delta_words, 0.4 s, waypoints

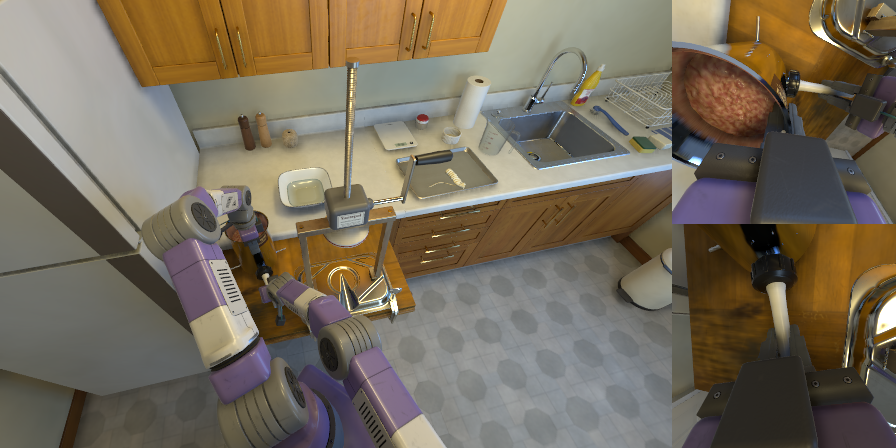R -217 928 442, -34 86 37, 89 17 42, 18. L -266 812 541, 3 100 -7, 42 -8 -91, 8. Camera 966, 0 78 62, 100 0 0

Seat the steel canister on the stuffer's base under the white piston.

R left 1 up 46 away 1 tipaway 1 tipleft 1 close 18 L right 3 up 39 near 6 tipaway 1 ccw 1 close 8
